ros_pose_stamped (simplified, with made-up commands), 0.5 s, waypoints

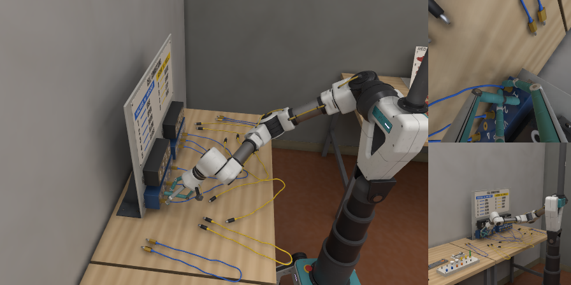R 756 -67 48, 55 -12 -83, 81 -17 56, 32, tips 0 41 169, 11 7 200, -11 7 199. Base. Camera 672 849 1052, -7 -79 -61, -100 6 3
pose: {position: {x: 0.7565, y: -0.0675, z: 0.0481}, orientation: {x: 0.742, y: 0.604, z: 0.183, w: 0.227}}
gripper: {position: 0.0318}
thumb: {thumb_x: 0.0000, thumb_y: 0.0407, thumb_z: 0.1694}
index: {index_x: 0.0106, index_y: 0.0068, index_z: 0.1996}
middle: {middle_x: -0.0115, middle_y: 0.0072, middle_z: 0.1990}
base: {forward: 0.0000, left: 0.0000, turn_left: 0.000}

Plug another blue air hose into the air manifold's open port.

pose: {position: {x: 0.7576, y: -0.0679, z: 0.0486}, orientation: {x: 0.742, y: 0.603, z: 0.183, w: 0.228}}
gripper: {position: 0.0356}
thumb: {thumb_x: 0.0000, thumb_y: 0.0412, thumb_z: 0.1697}
index: {index_x: 0.0131, index_y: 0.0077, index_z: 0.1995}
middle: {middle_x: -0.0133, middle_y: 0.0086, middle_z: 0.1999}
base: {forward: -0.0001, left: -0.0001, turn_left: 0.000}
